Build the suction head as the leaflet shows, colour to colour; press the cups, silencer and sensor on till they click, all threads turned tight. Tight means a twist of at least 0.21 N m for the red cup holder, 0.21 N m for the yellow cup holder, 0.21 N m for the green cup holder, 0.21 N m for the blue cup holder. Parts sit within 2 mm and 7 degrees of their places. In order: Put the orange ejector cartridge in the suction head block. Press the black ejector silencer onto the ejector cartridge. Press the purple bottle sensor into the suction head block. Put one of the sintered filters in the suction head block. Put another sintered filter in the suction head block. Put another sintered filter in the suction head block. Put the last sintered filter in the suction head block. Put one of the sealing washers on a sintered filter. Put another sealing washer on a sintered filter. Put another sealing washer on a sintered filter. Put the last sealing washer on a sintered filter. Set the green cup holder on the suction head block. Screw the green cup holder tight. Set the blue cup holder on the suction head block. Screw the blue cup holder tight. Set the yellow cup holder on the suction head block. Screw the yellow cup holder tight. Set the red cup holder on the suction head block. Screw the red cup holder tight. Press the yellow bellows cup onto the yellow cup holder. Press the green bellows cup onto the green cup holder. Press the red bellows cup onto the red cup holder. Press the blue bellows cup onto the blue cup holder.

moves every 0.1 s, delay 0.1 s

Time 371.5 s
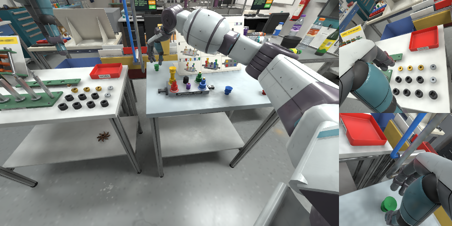C545 R481579442500600500429500570045t522525653i533591655m509591655e591548361 L418529353500600500561500421119t522514652i530370654m506370654e371511242

hold
hold
hold
R499500500
hold
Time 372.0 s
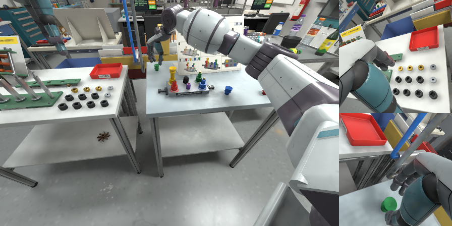C545 R480578442500600500429500570045t522525653i533591655m509591655e591548361 L418529353500600500561500421119t522514652i530370654m506370654e371511242

hold
hold
R501505500e503498499
R502511500
R502517500
